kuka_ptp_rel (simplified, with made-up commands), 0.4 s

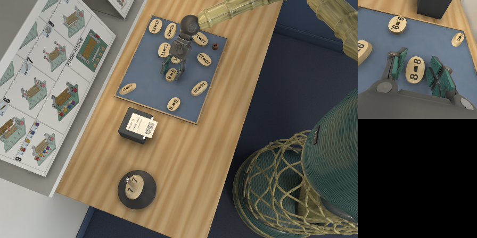R joints 55 57 106 93 110 47 -62, 767 -232 40, 16 69 -70, 98 -21 1, 57. Torso joints 713. Base. Camera 527 401 1369, 10 -31 -95, -95 -30 0

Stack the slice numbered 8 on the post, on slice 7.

PTP_REL {A1 0.18, A2 -0.03, A3 -0.25, A4 0.05, A5 -0.54, A6 -0.08, A7 0.30}
GRIP(35.4)
